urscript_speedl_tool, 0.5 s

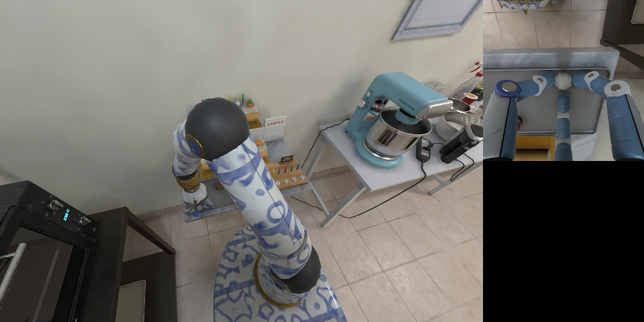R -174 705 333, 1 100 -1, -96 1 27, 29, tips 0 -23 147, 20 11 147, -19 11 146. Base. Head -14 51. Camera 724, 0 78 63, 100 0 0

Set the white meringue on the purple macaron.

speedl(in_tool([0.000, 0.001, -0.002, 0.00, 0.00, 0.00]), a=5)
rq_move(218)
set_thumb([0.000, 0.007, -0.001])
set_index([-0.002, -0.001, -0.001])
set_middle([0.016, -0.009, 0.000])
set_base([0.000, 0.000, 0.000])
set_head([0.00, 0.00])
